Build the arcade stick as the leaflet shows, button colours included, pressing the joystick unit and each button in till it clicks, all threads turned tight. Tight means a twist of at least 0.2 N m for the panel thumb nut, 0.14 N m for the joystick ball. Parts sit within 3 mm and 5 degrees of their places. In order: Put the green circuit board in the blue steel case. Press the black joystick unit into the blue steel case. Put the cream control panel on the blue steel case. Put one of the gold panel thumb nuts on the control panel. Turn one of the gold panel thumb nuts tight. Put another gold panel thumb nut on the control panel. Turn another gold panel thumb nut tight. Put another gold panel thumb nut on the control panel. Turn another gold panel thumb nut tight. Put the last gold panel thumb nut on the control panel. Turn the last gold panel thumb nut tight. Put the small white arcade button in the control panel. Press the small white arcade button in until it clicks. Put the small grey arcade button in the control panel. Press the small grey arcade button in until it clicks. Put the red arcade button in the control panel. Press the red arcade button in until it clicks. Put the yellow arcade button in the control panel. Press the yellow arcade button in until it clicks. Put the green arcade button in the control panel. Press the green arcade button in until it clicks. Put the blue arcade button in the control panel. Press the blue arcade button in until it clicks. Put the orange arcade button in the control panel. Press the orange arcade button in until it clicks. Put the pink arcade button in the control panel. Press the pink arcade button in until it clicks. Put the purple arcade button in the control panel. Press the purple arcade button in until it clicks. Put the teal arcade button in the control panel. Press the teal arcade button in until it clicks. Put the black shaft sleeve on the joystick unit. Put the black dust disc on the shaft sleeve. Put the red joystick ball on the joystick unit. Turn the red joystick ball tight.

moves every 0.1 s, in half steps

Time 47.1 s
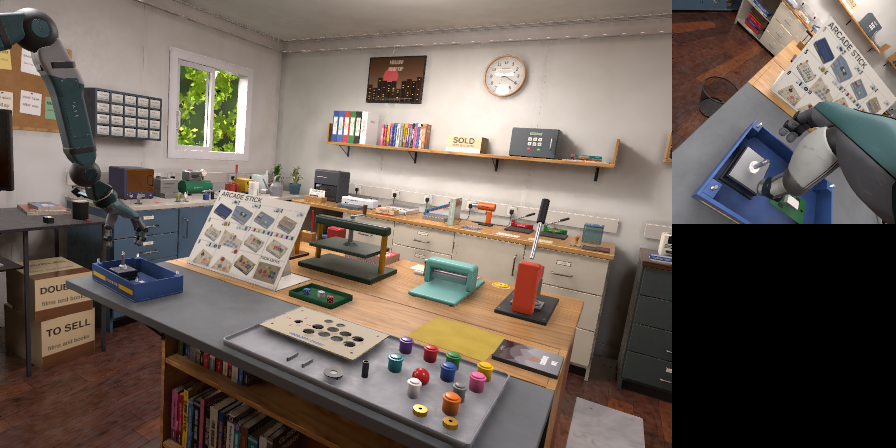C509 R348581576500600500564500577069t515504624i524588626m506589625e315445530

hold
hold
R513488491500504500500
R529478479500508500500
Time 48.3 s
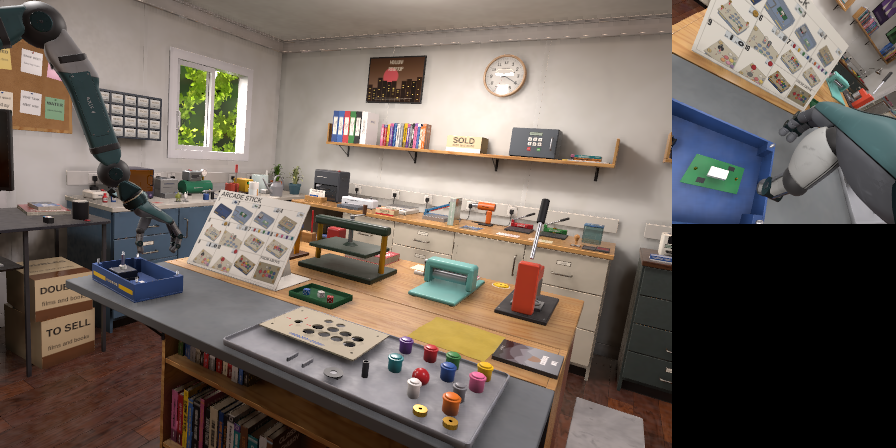C509 R384577552499600500584500554069t515504624i524588626m506589625e330445514

R590500437501518498500
R588498437498518499500
R584500437500516500500
R577500444501514498500
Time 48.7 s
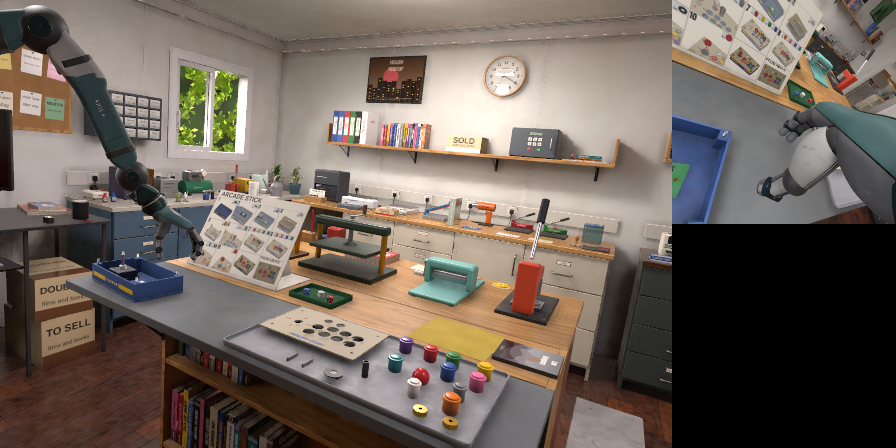C509 R401577541499600500590500544069t515504624i524588626m506589625e337449505

R564498454501512498500
R544498465500508500500
R525498480
hold
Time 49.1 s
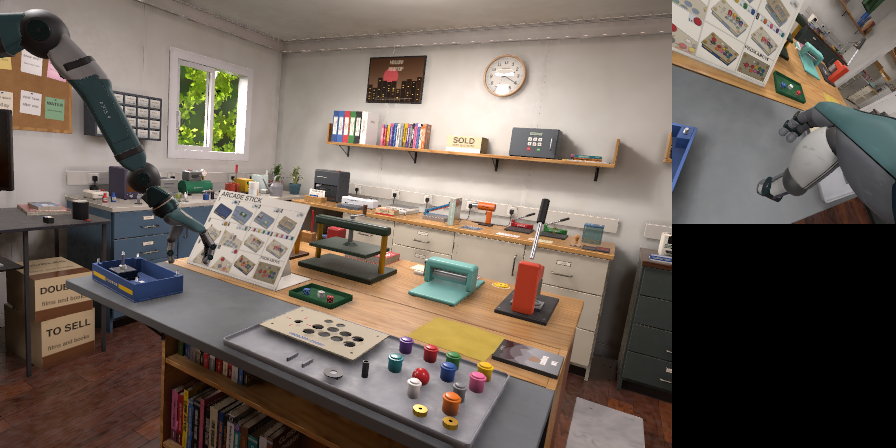C509 R411577534500600500593500538069t515504624i524588626m506589625e340452501

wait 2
Ri500501500m500499500
R501500498500500500500t500497501i498505501m499487496
Rt500490501i495512500m498467481
Rt501486499i494514498m499460463
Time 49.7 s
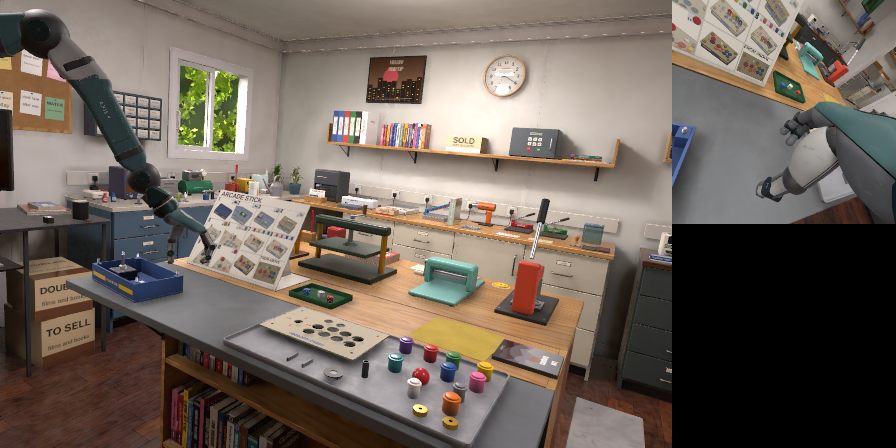C509 R411577534500600500593500538068t515500625i522594626m505573620e340452500

Rt501487498i494511497m501472458
Ri496506498m501487472
Rt500496499
Rm500498493
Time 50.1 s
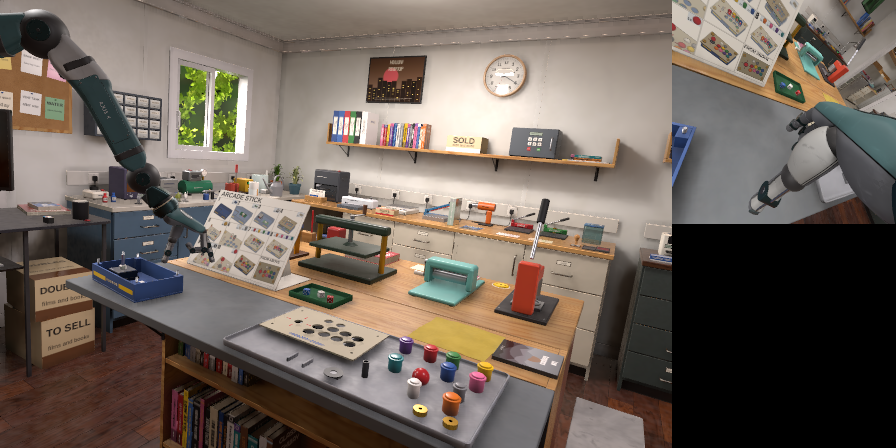C509 R411577534500600500593500538072t515488623i516606624m506544579e340452500

hold
hold
B503500501
B511500502
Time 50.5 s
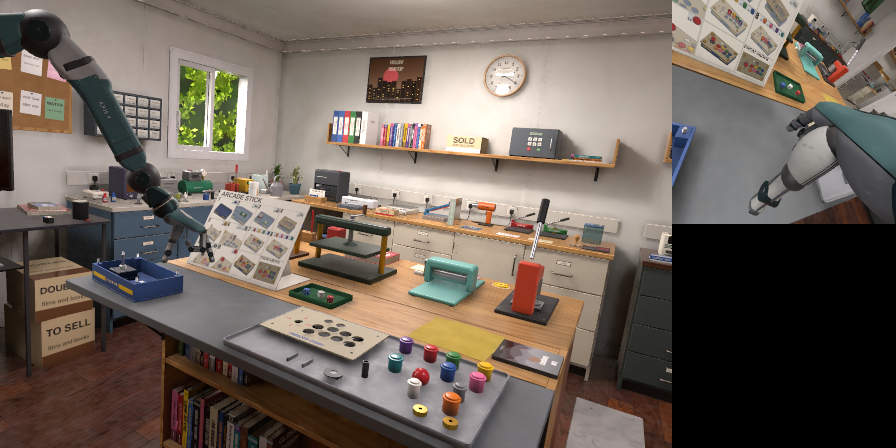C509 R411577534500600500593500538072t515488623i515606624m506543574e340452500

B521500504
B530500506
R502502499 B539500507
B547500509
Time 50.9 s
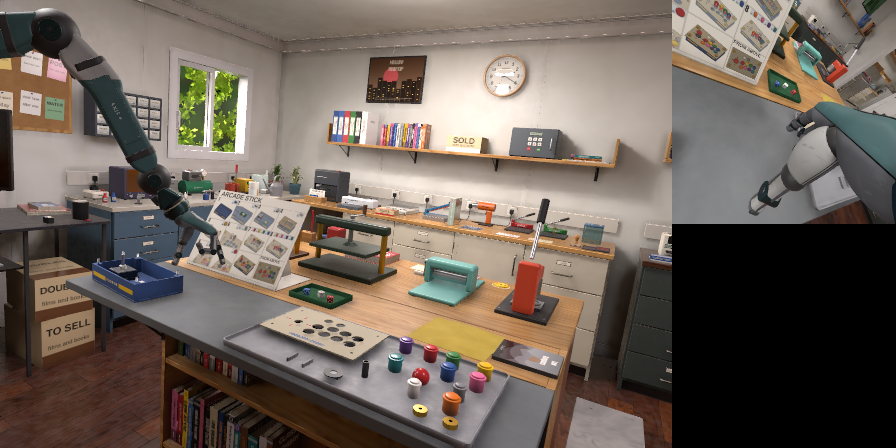C509 R421577530500600500592500539072t515488623i515606624m506543574e350452495

B553501510
B558501512
B563501511
B568501511
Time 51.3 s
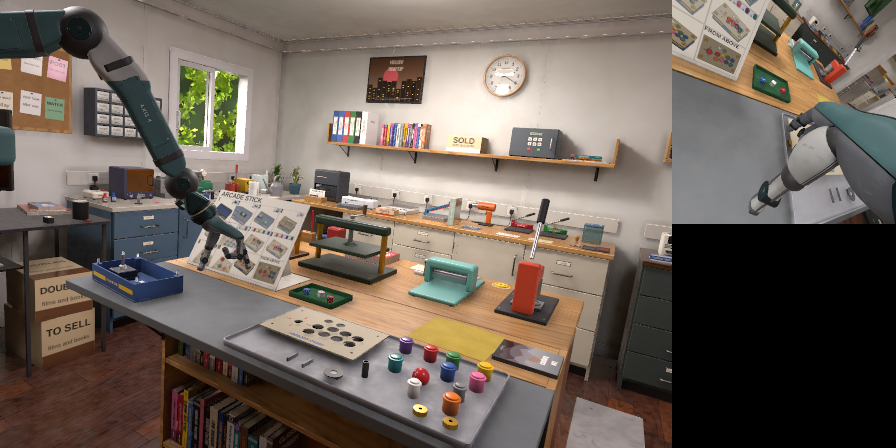C509 R440577523500600500591500542072t515488623i515606624m506543574e371452486

B569501512
B570501513
B569501513
B566501512
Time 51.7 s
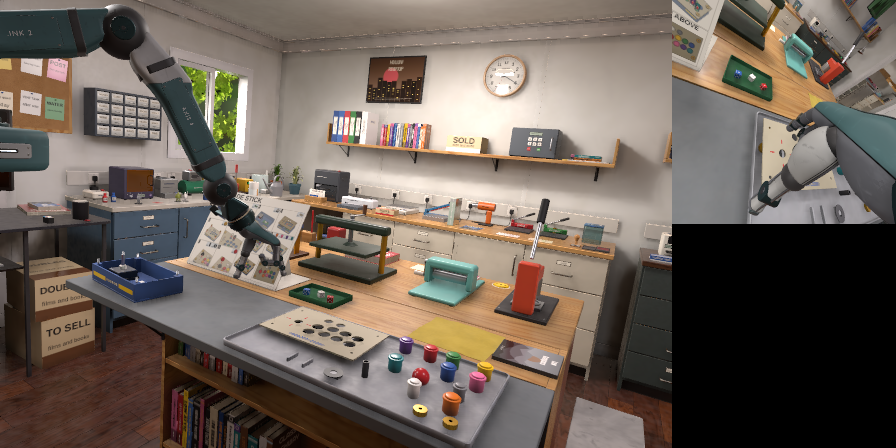C509 R465577515500600500589500546072t515488623i515606624m506543574e397452476

B563501511
B559500510
B553500509
B547500509
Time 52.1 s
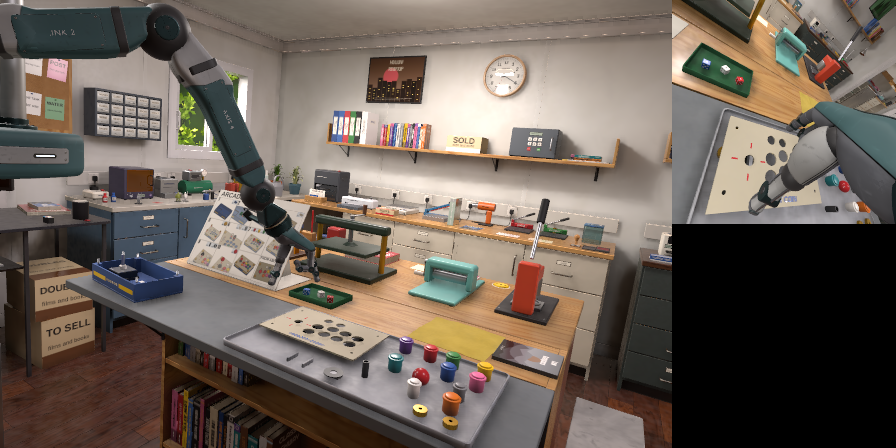C509 R486577509500600500587500548072t515488623i515606624m506543574e419452467

B539500508
B530500506
B521500505
B512500503
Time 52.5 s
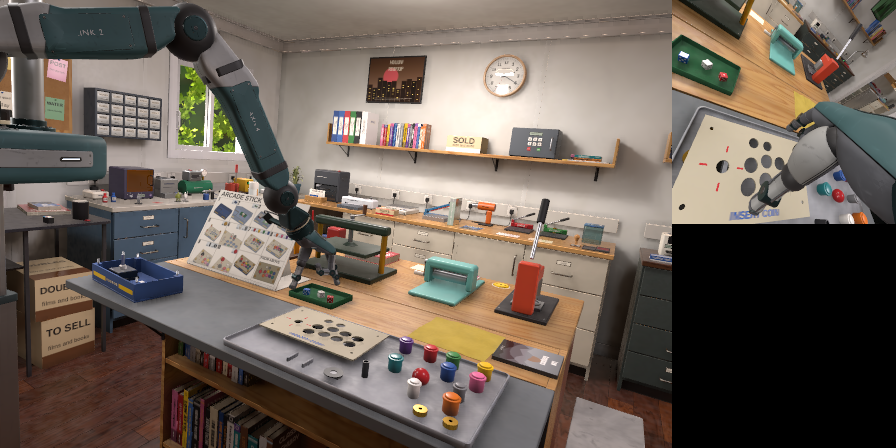C509 R497578506500600500586500550072t515488623i515606624m506543574e431452463

hold
hold
hold
hold
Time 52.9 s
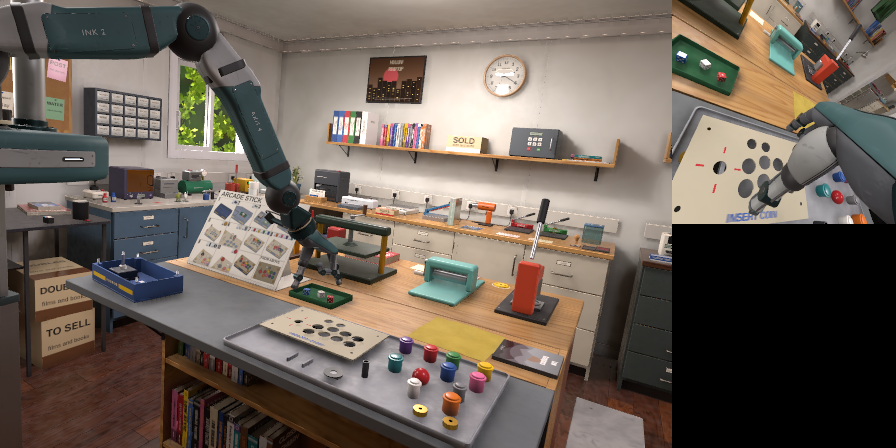C509 R497577506500600500586500550072t515488623i515606624m506543574e432452463

hold
hold
R502518499t500510502i500484501
R507538498t500512502i500482498
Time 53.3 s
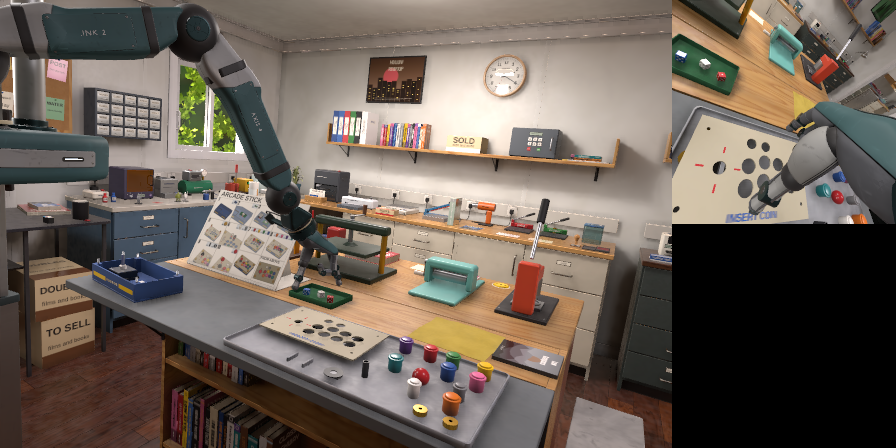C509 R498579506500600500586500550068t515490624i515602624m506543574e432453463

R514554496500502500500t500513501i500485495
R516560494t500510497i501486483
R512554495t500509492i501489485
R507540496501502498500t500511486i501492490
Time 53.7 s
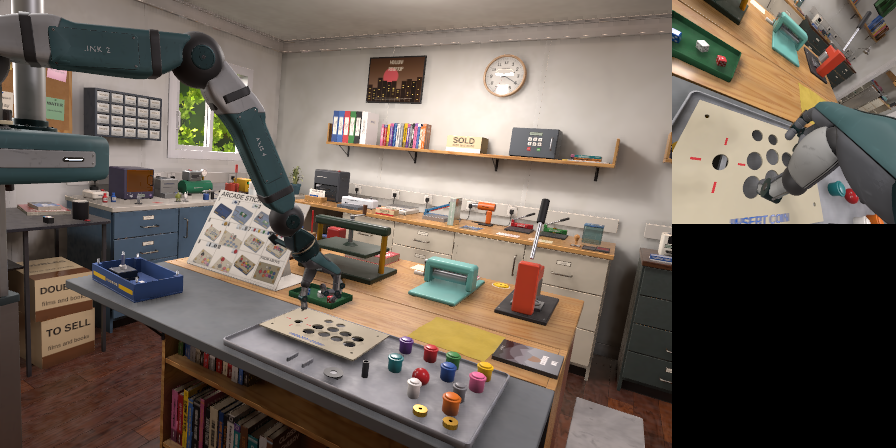C509 R501591505500600500587501550040t516506622i516578610m506543574e434465464

R505520497t500510485
R502506499t500508492
Rt500505501i501493498m501500499
Rt500499500i500499500m501500500
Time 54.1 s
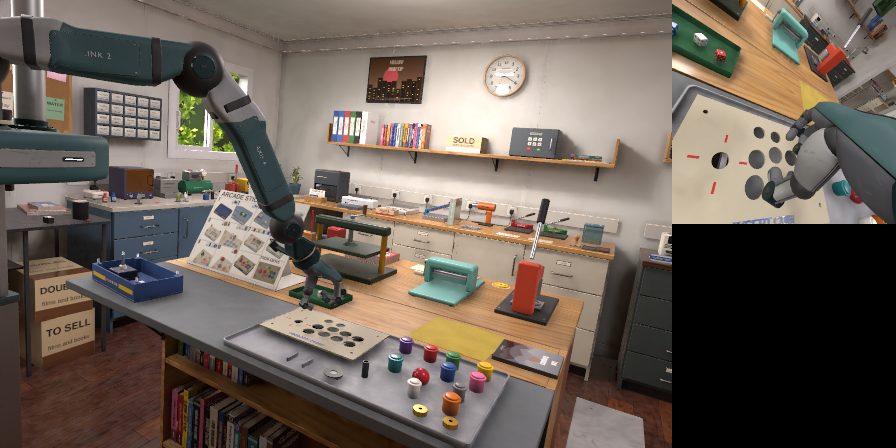C509 R501593505500600500587500549027t516516610i517574608m506543574e435468463

R501502498t500501496i499501500
R503512490500502500500m500500501
R505524485t500502497
R505532485500502500500t500503500i501496499m500500499
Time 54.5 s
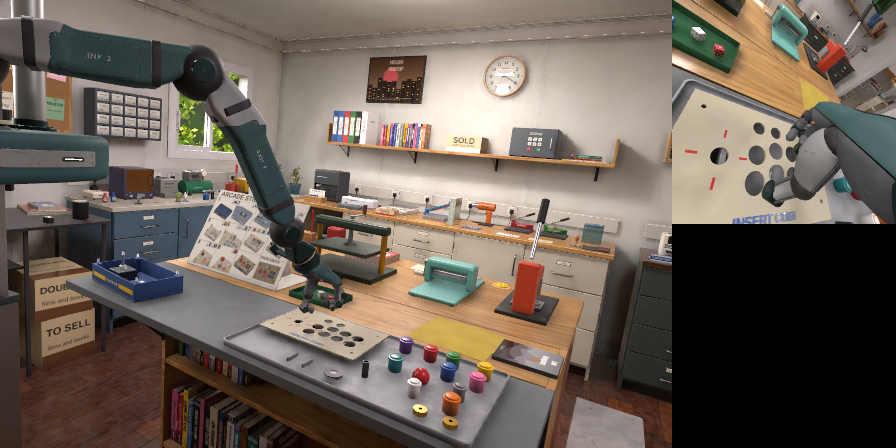C509 R502596503500600500588500548026t516518607i516575608m507543574e436470463

R503534489500502500500t500501500i500501500m500501500
R502534494i500501500
R501536498m500500501
R501534498
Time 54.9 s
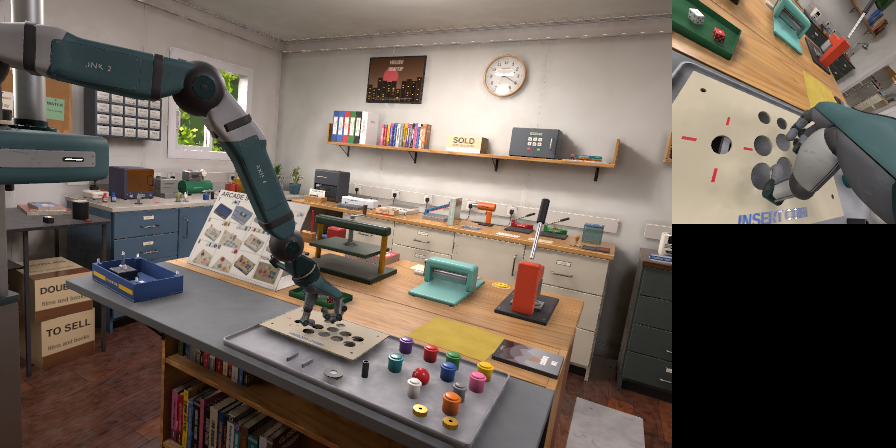C509 R502604502500600500588500547026t516519607i516575607m507544574e436478462

R501530498
R500518500
hold
R498502499
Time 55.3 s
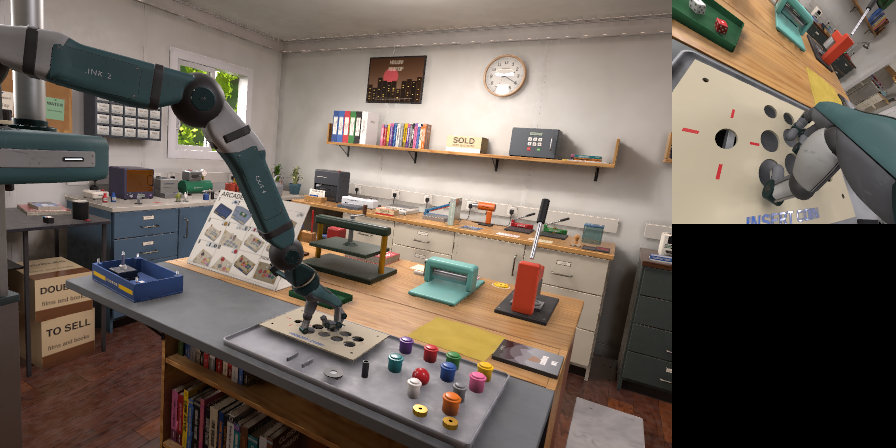C509 R503608502500600500588500547026t516519606i516575607m507543575e436482462

Rt501505500i500495500
hold
hold
Ri501495500
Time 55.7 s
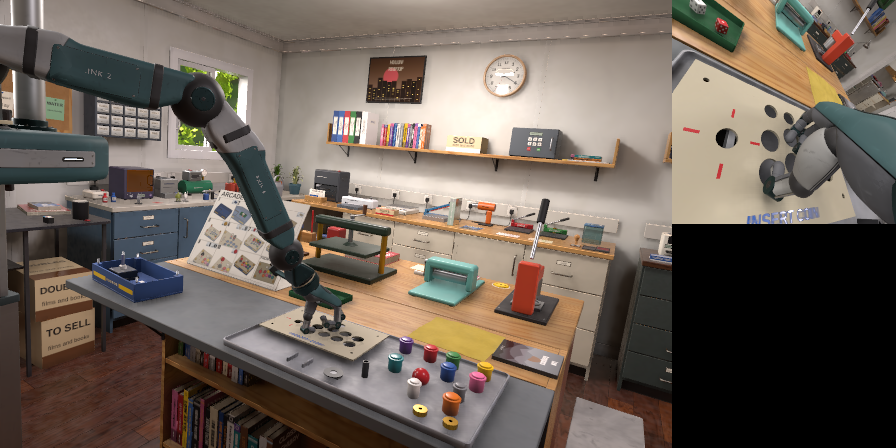C509 R502608502500600500588500547020t517522607i517570607m507543575e436482462

hold
Rt500503500i500495501
Rt500503500i500495501
Rt500504500i500495500
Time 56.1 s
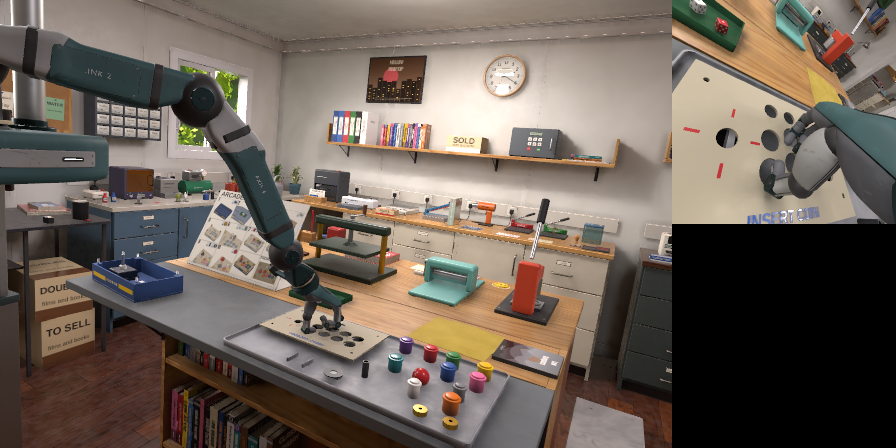C509 R502608502500600500588500547015t517524607i517565608m507543575e436482462

Rt501504500i501494500
Rt501505499i500499499
hold
Rt500502499i501497498
Rt500504498i501492497m500500497
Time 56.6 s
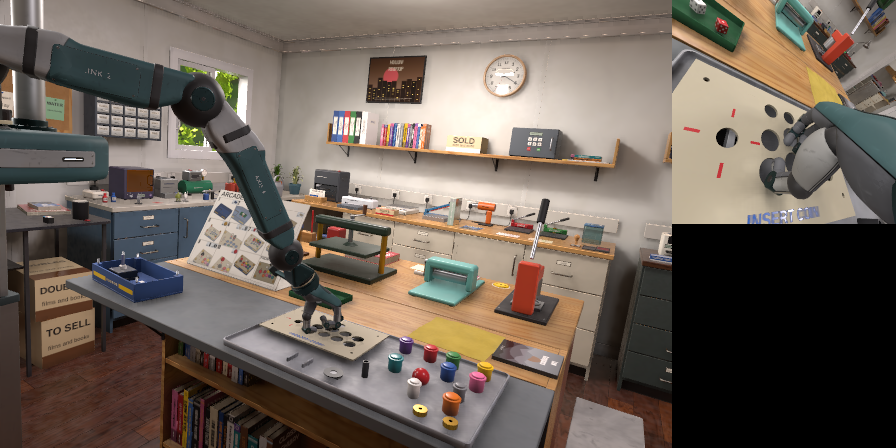C509 R502608502500600500588500547012t518527607i518564608m507543575e436482462

Rt500507497i502489496
Rt500508497m500500497
Rt500509496i502489495m500500497
Rm500500497
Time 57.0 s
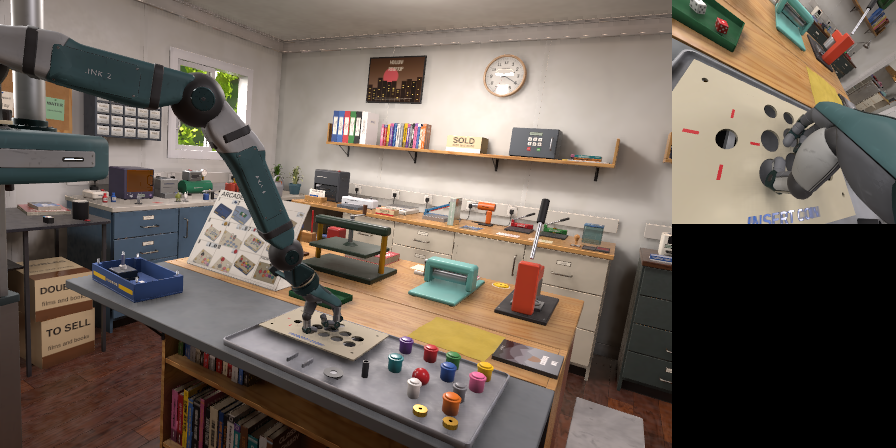C509 R502608502500600500588500547010t517528607i518562608m507543570e436482462

Rm500500497
hold
Rm500500497
hold
hold
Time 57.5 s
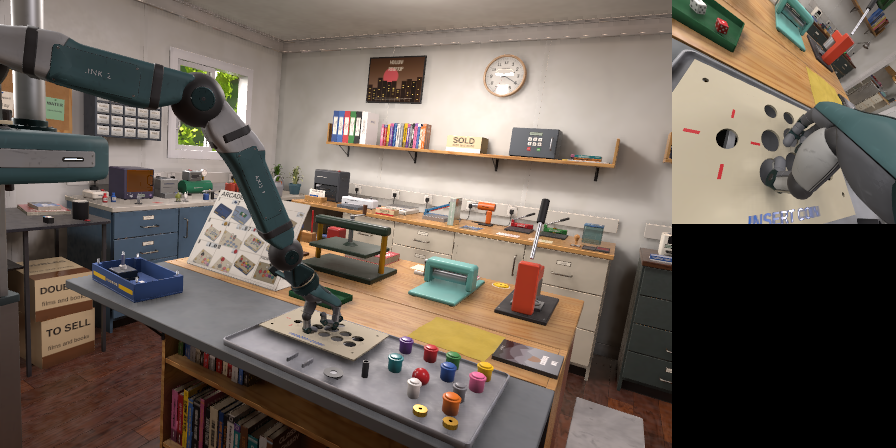C509 R502608502500600500588500547009t517529607i518562608m507544566e436482462

R500494500t501508496m500500497
R500488500
R500482500
R500480500m500501499
